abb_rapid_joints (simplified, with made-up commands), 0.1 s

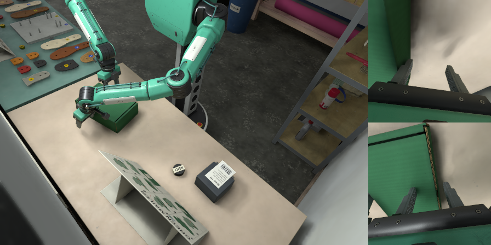R joints 102 14 -124 103 91 -47 -16, 528 14 91, 6 17 -98, -98 -20 -10, 58. L joints 75 20 -92 64 93 -62 -37, 725 57 50, 6 -33 -94, 98 21 -1, 70. Torso joints 668. Base. Camera 1036 839 987, -53 -37 -76, -67 74 11
T_ROB_R: MoveAbsJ [101.6,13.9,-124.1,102.7,91.4,-47.1,-15.7], v10, fine, tool0;
T_ROB_R: g_MoveTo 57.5;
T_ROB_L: MoveAbsJ [75.3,20.1,-91.7,64.0,92.9,-62.0,-37.1], v10, fine, tool0;
T_ROB_L: g_MoveTo 69.8;
Set_torso [668.3];
Set_base [0.0,0.0,0.0];

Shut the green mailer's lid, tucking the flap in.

T_ROB_R: MoveAbsJ [100.7,13.6,-124.5,101.7,92.2,-46.6,-16.9], v60, fine, tool0;
T_ROB_L: MoveAbsJ [75.3,20.0,-91.7,63.9,92.9,-62.0,-37.2], v10, fine, tool0;
Set_base [0.0,0.1,0.0];
